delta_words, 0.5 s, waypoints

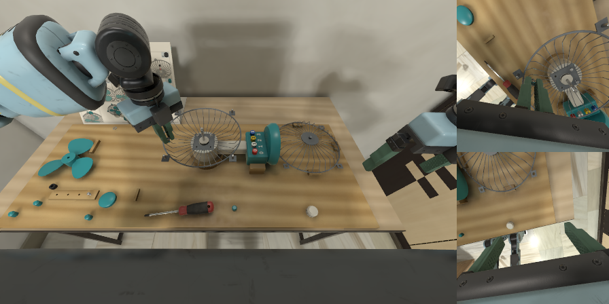R 351 288 171, 0 100 1, 100 0 -3, 110. L -158 319 275, 0 100 -1, 70 1 71, 8. Base. Head 0 55. Camera 514, 0 82 58, 100 0 0

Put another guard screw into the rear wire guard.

R left 1 down 1 near 1 tipaway 0 L right 105 down 30 away 30 tipaway 0 close 8 B500500500 E500499
